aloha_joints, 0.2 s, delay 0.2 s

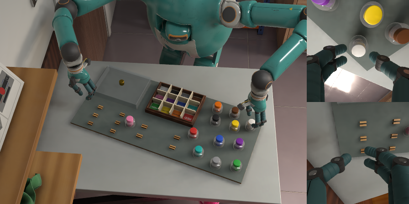R joints 104 55 -61 76 93 -98 -48, 596 -180 145, -1 8 -100, -5 100 8, 21, tips 0 -20 145, 12 19 146, -12 18 146. L joints 61 117 -53 119 -75 67 -108, 370 454 77, 0 0 -100, -66 -75 0, 38, tips 0 28 145, 12 -27 147, -12 -27 147. Torso joints 406. Base. Camera 1479 630 1577, -53 -30 -79, -45 89 -3
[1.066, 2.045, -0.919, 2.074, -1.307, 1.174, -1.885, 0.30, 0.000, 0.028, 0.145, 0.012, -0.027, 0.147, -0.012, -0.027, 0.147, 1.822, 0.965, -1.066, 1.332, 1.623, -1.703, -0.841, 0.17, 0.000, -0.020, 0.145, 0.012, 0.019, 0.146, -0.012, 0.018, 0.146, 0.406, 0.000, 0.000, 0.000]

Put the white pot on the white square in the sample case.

[1.039, 2.019, -0.935, 2.086, -1.350, 1.135, -1.856, 0.17, 0.000, 0.020, 0.145, 0.012, -0.017, 0.147, -0.012, -0.017, 0.147, 1.822, 0.964, -1.066, 1.333, 1.623, -1.703, -0.840, 0.17, 0.000, -0.021, 0.145, 0.012, 0.019, 0.146, -0.012, 0.019, 0.146, 0.406, 0.000, 0.000, 0.000]
